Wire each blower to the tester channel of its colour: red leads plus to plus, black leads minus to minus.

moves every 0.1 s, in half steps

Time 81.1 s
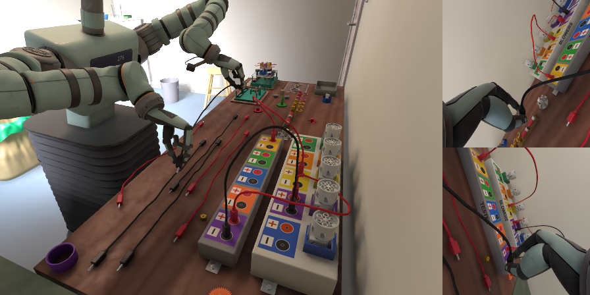C531 R478576368508590457597483481002t513528604i514549606m506538553e398532340 L515565460538592510415530543001t513471604i513451605m506462553e495509535

R524444497523502487500e484472501 L528436462462506499500
R525446499523500487500e486474502 L529440456460506499500
R525446499523500487500e487488500 L527448450463506501500
R525446499523500487500e492494500 L525456443463506501500
R527446498521500487500e496492501 L522472435464504504500
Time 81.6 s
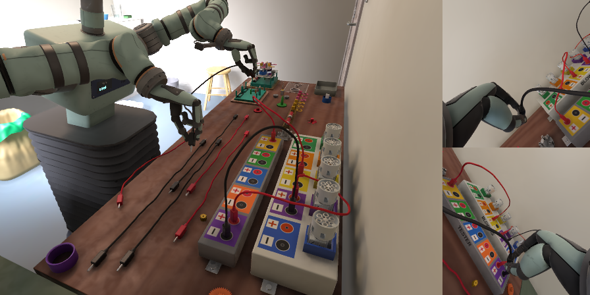C531 R485562368519596477594476476002t513528604i514549606m506538553e394526340 L523551445536590475417543535001t512470604i513451605m506462553e495511538

R527446500521500486500 L521488431467504510500
R528448502523500485500 L521506431474504518500
R529452506523500487500 L520520434481504528500
R532466516523502487500 L518538442485504534500
R532484524523502487500 L519552451485504534500
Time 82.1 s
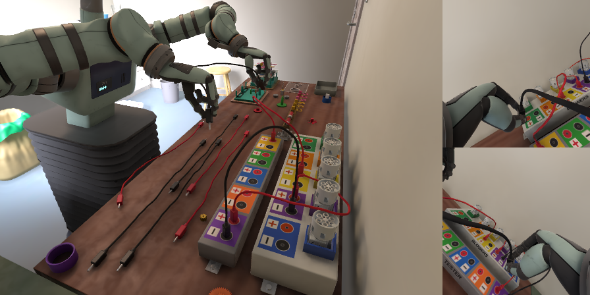C531 R494551370530595498590471469002t513528604i514549606m506538553e395525340 L528556426514589457409529530001t512470604i513451605m506462553e499518528

R531512520521500487500t501509497i501490496 L520562461485504534500
R529536512523500487500t501508498i501491497 L520568469486504536500e511546474
R524546503523500485500 L518572478486504536500
R519550501523500485500t501509498 L516574483486504531500
R516550499521500487500 L514578485490502524500
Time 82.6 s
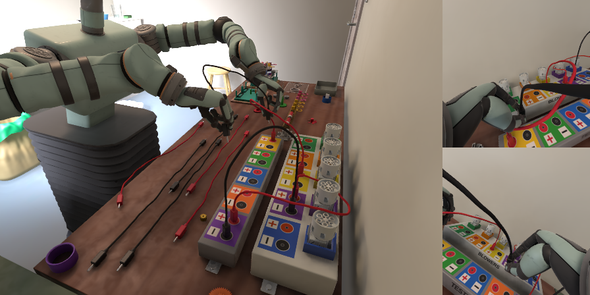C531 R502562373542589518587467462003t513528604i513548605m506538553e397533339 L533575418486583446405504531001t512470604i513451605m506462553e501530523

R515548495519500488500 L516580489494500514500i503518492
R511538495518502490500 L510570493
R506528498512502492500 L508550498498500501500t502485495i501515494
R502514499507500496500 L502526501t503492498i496508497
Lt504494499i495506498
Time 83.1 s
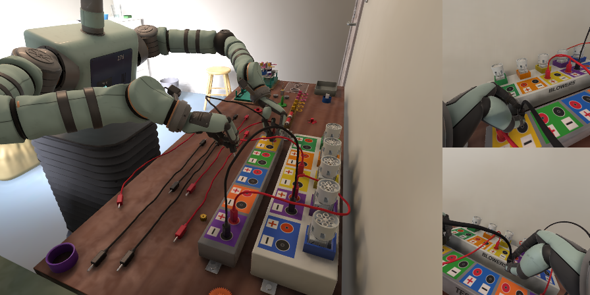C531 R505571372547583528584466458002t513528604i513548606m506538553e396540339 L536589416482581444405500531001t509471604i515452605m506462553e502541520

L497498503500500500500
L499496502t504491498
Li501509497
hold
hold
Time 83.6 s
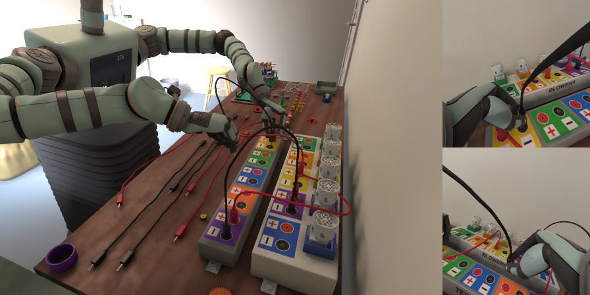C531 R505571372547583528584466458002t513528604i513548606m506538553e396540339 L536589416482581444405500531002t512471605i513451605m506462553e502541520

hold
hold
hold
hold
hold
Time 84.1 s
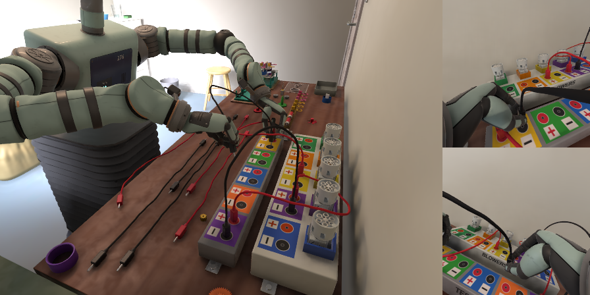C531 R505571372547583528584466458002t513528604i513548606m506538553e396540339 L536589416482581444405500531002t512471605i513451605m506462553e502541520

L495502504
R502496501 L493506506
R522494498503500503500 L495508506
R548492494509500508500 L497508503
R574496489515498514500 L499506504
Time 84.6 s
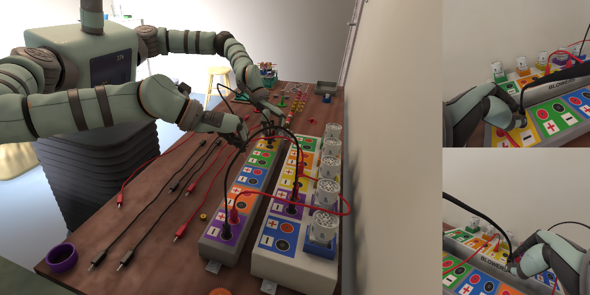C531 R512570370543584533586472457002t513528604i513548606m506538553e401541340 L535592417482581444405500531002t512471605i513451605m506462553e502543520

R592498485519498515500t501510497i502490497 L502504506
R599502483520498517500t501512496i502488496 L499502504500492500500e500500494
R599514483520498517500t501514495i502486494 L497500503500486500500t501488496i501511496
R590530486519500515500t502516494i502484493 L497500503500482500500t501486495i502513495
R575546486517500514500t502517493i503483492 L496500501500482500500t502484494i503515494
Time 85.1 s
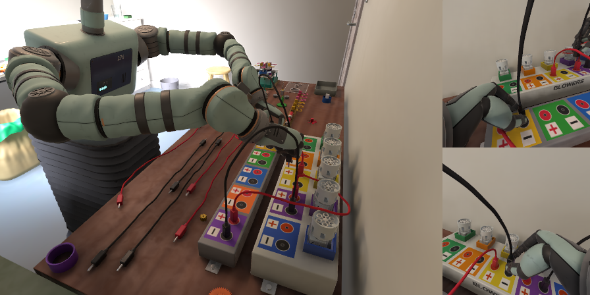C531 R538576366529582550590495456002t512529604i513548605m506538553e427544352 L536592417488581443402500521001t513471604i513451605m506462553e502543520

R548552492511500509500t503519493i504481492 L496498501500482500500t502483494i503517494
R522546498506500505500 L497498503500482500500t502481493i503518492
R508526498 L496498501500488500500t502481492i503519491
Rt502513496i502487495 Lt502480492i503520491
Rt501508498i501491497 Lt501486495i500514494
